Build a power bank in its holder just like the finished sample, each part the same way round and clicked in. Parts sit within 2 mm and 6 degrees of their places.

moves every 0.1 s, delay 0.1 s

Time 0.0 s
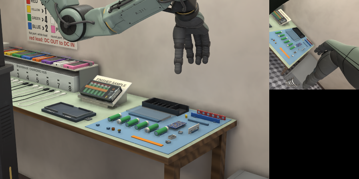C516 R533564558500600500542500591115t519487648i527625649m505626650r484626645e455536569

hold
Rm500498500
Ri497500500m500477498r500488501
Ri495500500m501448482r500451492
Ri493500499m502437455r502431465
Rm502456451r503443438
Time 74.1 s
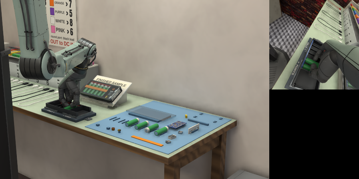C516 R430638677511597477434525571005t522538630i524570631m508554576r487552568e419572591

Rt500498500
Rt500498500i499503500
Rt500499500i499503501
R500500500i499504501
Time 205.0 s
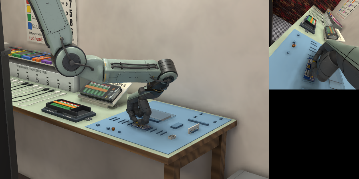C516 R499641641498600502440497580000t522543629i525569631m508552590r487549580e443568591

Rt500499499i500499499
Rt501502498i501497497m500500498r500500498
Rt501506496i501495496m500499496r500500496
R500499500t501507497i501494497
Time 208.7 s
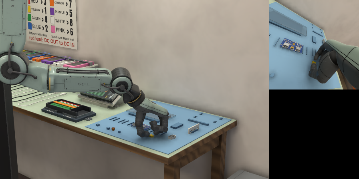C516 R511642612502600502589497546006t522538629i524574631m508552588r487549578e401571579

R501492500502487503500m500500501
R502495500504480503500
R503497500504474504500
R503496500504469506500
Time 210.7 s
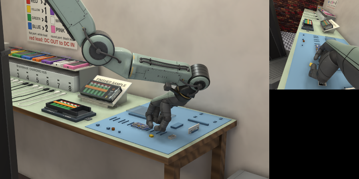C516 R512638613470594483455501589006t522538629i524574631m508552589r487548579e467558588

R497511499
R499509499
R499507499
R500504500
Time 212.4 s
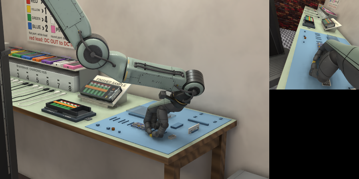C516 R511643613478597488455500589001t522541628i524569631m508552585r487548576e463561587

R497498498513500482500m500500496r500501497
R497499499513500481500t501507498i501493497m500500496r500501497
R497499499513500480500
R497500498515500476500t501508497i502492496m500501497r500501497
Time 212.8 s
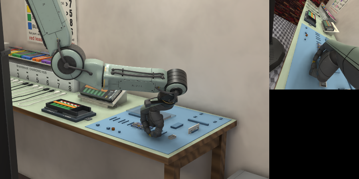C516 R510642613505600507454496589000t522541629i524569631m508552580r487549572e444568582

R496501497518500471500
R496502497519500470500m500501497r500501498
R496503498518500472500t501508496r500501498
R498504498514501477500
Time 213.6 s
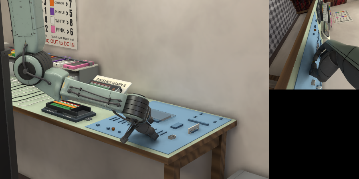C516 R511641613557572540451491587000t522542629i526569631m508554576r487551568e417572581

Rt501505498i501495497
Rt501501499i501499499r501499500
Rt501500500i501500500
Rt500499500i500501500
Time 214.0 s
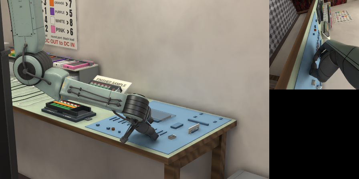C516 R511642613557572540451491587001t522541629i525569631m508554576r486551568e417572581

Rt500498500i500502500
hold
Rt500495500i500505500
Ri500505500
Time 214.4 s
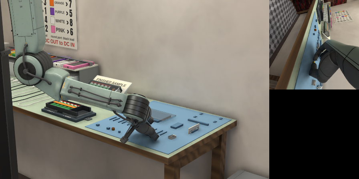C516 R511642613557572540451491587003t522540629i525571631m508554576r487551568e417572581

hold
Ri500501500
R500498500i500499500
R500493500499500501500t501499501
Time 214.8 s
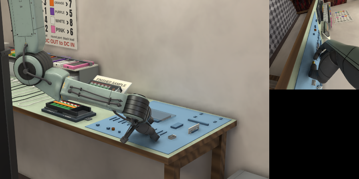C516 R511642613557572540451491587009t522536628i525575631m508554576r487551568e417572581

R501488501497499505500t500501500i499500500m500499504r500499504
R504487502491499513500t500502500m500500507r500499506
R507488503486500521500m500500507r500499506
R509489504483500526500m500500507r500499507
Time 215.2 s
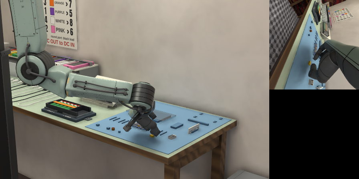C516 R511637613546583533451493587007t522537629i524575631m508553581r487550572e419572581

R510489505482500528500m500499506r500499506
R509490505483500527500m500499505
R507492504486500524500
R504498502491501516500
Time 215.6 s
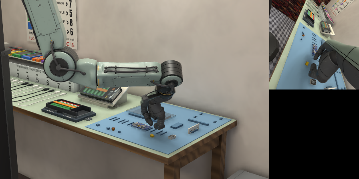C516 R513634614509599509454497589006t522538629i524575631m508552589r487549579e439569582

R502503501496500507500
R500504500499500502500
Rr500500501
R500500500500500500500
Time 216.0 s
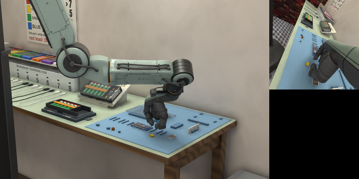C516 R514635614499600502454497589006t522538629i524575631m508552589r487549579e448567583

hold
R500500500499500501500
R499505500495500507500
R498511500491500515500
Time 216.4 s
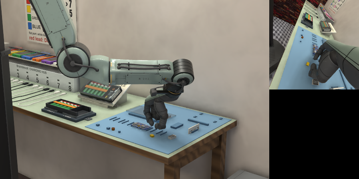C516 R513635614496600501454498589006t522538629i524575631m508552589r487549580e449567583

R498512500490500517500
R499510500490500515500
R499508499491500512500
R498507499495500507500
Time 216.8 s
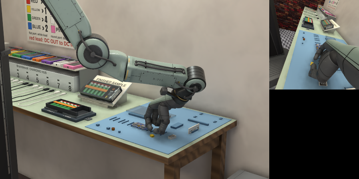C516 R512640613473595486455500589006t522538629i524575631m508552589r487549580e463560587

R498507499
R499506499
R500504500
R500503500
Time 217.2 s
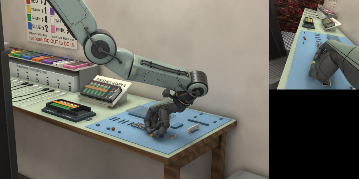C516 R511643613469594483455501589006t522538629i524575631m508552589r487549580e468557588

hold
hold
Ri500499500
Rt500503500i500496500
Rt500504500i500494500
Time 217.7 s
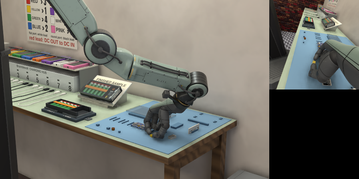C516 R511643613469594483455501589006t523538629i524574631m508552589r487549580e468557588

Rt500504500i500494500
Rt500503500i501494500
Rt500499499i501498498
R500500500t500502498i501497497m500500498r500500498
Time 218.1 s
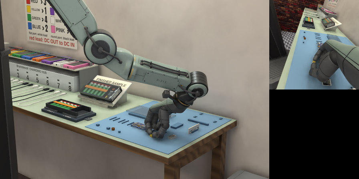C516 R511643613470594483455501589000t523541629i525569632m508552589r487549580e468557588

R500499500502500496500m500499496r500500496
R499497499506500491500t500505498i500496498
R497497499509500487500m500500496r500500496
R496497498511500484500t501506498i501495498m500500496r500500497
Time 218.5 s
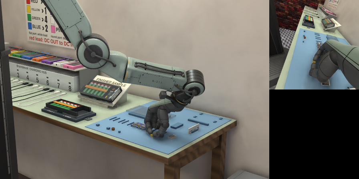C516 R511643613478597489455500589000t522540628i524568630m508551586r487549576e463560587

R496498498512500482500m500500496r500500497
R497499498512500481500m500500496r500500497
R498500498513500479500m500500496r500501497
R497500498516500475500m500500497r500501497
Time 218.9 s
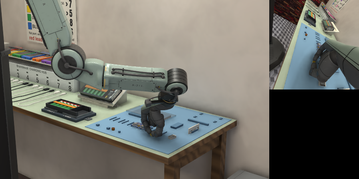C516 R511642613506600507454497589000t522541629i525569631m508552580r487549572e445568583

R495501498519500471500m500501497r500501497
R495502498519500470500
R496504498518500472500m500502499r499501498
R498504498514500478500
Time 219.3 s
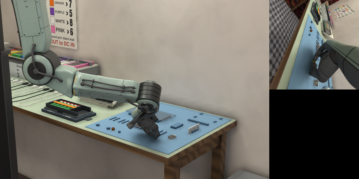C516 R511641613545583533452492587001t522541629i525569631m508553577r487550569e424572581

R499503498507501489500
R499502499t500504498i500495498m500501499r500501499
R498501499t501504498
R497501499t501505498
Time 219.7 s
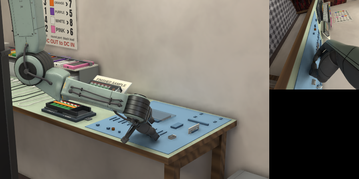C516 R511642613557572540451491587001t522541629i524569631m508554576r486551567e418572581

Rt501504498i501497498r500500501
R499501500i501496498m500499501
Rt501505498
Ri501495498
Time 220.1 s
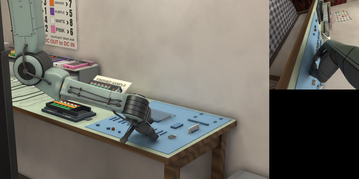C516 R511642613557572540451491587001t522541628i525569631m508554576r486552568e417572581

hold
Rm500501499
Rt501503499i500497499
Rt500501500i500499500m500499500
Rt500499500i500501500m500499501
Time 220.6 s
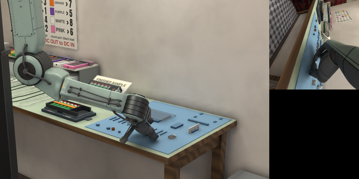C516 R511642613557572540451491587001t522541629i525568631m508554576r486552568e417572581

hold
Rt500498500i500502500
Rt500498500i500502500
Rt500495500i499505500
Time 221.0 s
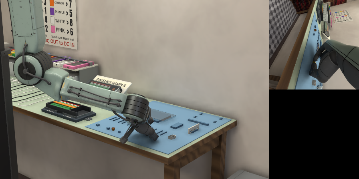C516 R511642613557572540451491587002t522540628i525569631m508553577r486552568e417572581

Ri499505500
Rt501495500
R500500500t501497501i500501500
Ri500499500
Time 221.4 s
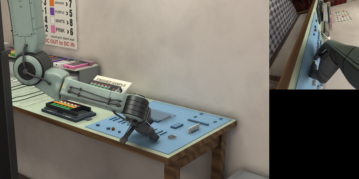C516 R510642613557572540451491587009t522536628i524574631m508553577r486552568e417572581

R500500499t501499500
R500497499t501499500
R500492500499499501500
R502489501496499506500t500502501i500501500m500499504r500498504
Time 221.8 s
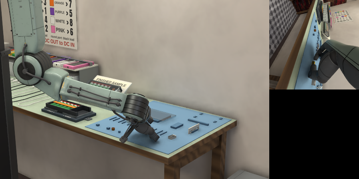C516 R510641612556572540451491587010t523534628i524573631m508553577r486552568e417572581

R505488502490500514500t500503501m500500507r500499506
R507488504486500521500t500503500m500500507r500499506
R508488505483500527500m499500507r500499506
R510488505482500529500m499499506r500498505
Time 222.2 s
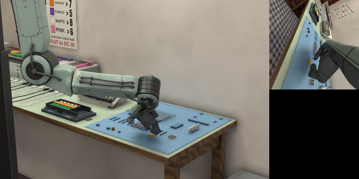C516 R511637613537589526452494588007t523537629i524574631m508553584r486550574e423572581

R510490504484500526500m500500503r500499504
R508492504487500522500m500500502
R504498503491500514500
R501503501496500507500
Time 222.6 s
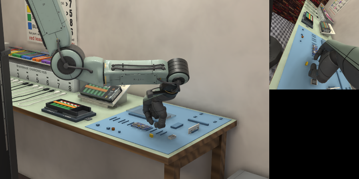C516 R514633614502600504454497589006t523538628i524575631m508552589r486549579e444568582

R499504500
hold
hold
R496506497500502500500
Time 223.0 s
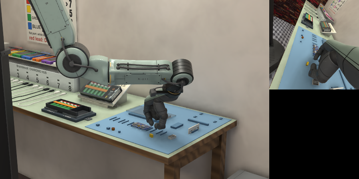C516 R513635614499600502454497589006t523538628i524575631m508552589r486549579e448567583

R492512495500503500500
R492513496500502500500
R495512497
R498511499
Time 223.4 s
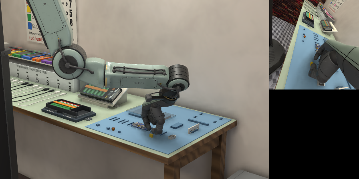C516 R511639612498600502457497590006t523538628i524575631m508552589r486549579e445568583

R500508500
hold
R500501500
hold
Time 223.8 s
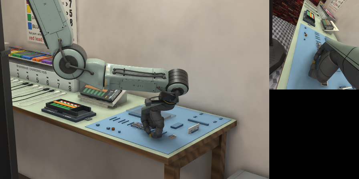C516 R511642612498600502457497590006t523538628i524575631m508552589r486549579e445568583

hold
Rt499501501i500498500
Rt500504501i501495500
Rt500504500i501495500
Rt500504500i501494500
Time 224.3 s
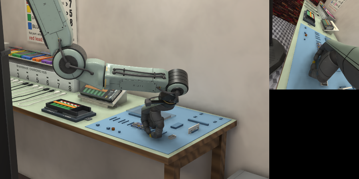C516 R511642612498600502457497590004t522539629i524573631m508552589r486549579e445568583

Rt500503500i500497500
Rt500502498i500497498
R500499500i500497497m500500497r500500498
R500494500t500504497i501495497r500500497
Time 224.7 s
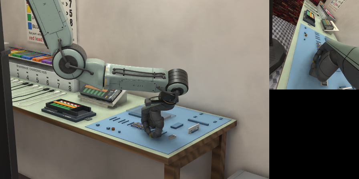C516 R511642612499600502457497590000t522541629i524570632m508552589r486549579e445568583

R499487501i501495498m500500496r500500496
R497481507500499500500t501506498m500500497r500500497
R494479516500496500500i501494498m500500497r500501497
R489484530500493500500t501507497i501493497m500500497r500501497
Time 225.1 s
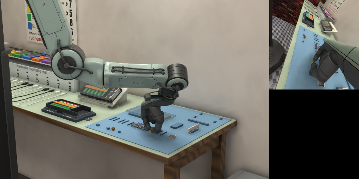C516 R510637613499600502456497590000t522541629i525569631m508552585r486549575e444568583

R485492542500490500500
R483498546500489500500t501508497i501492496m500501497r500501498
R484500545500490501500
R486501538501491501500t501509496i502491495m500501497r500501498
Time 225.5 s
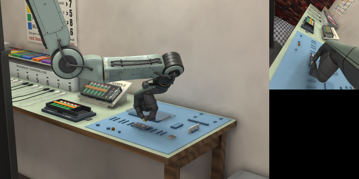C516 R504632630499600501444499583000t522541629i524569631m508553581r486550572e442568588

R489502529501493500500
R493506517501496500500t501511495i502490495m500500497r500501498
R498509507
R500506502
